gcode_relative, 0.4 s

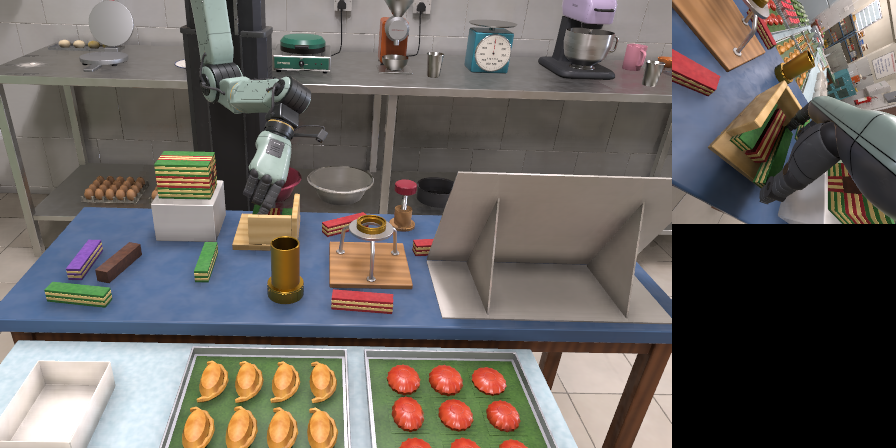R 510 243 53, 5 -35 -93, 99 13 0, 73, tips 19 -7 149, 20 118 150, 8 54 76, -14 52 68. Base. Camera 1570 512 602, -88 -8 -47, -11 99 3

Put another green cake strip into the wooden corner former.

G91 G1 X-1.6 Y11.7 Z-6.5 A-0.1 B0.1 C0.0 S58.8
